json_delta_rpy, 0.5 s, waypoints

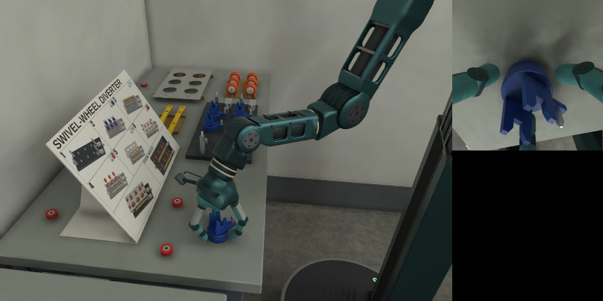R 391 356 26, -1 -1 -100, -50 -86 1, 62, tips 0 -40 152, 34 19 152, -34 20 152. Base. Camera 152 900 632, 31 -78 -55, -93 -38 1

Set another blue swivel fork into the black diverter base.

{"arm": {"position": {"x": 0.2, "y": -0.3, "z": -3.2}, "rotation": {"roll": 0.2, "pitch": -0.2, "yaw": 0.0}, "grip": 0.34, "thumb": {"thumb_x": 0.0, "thumb_y": 5.0, "thumb_z": 0.0}, "index": {"index_x": -4.5, "index_y": -2.5, "index_z": 0.0}, "middle": {"middle_x": 4.5, "middle_y": -2.5, "middle_z": 0.0}}}
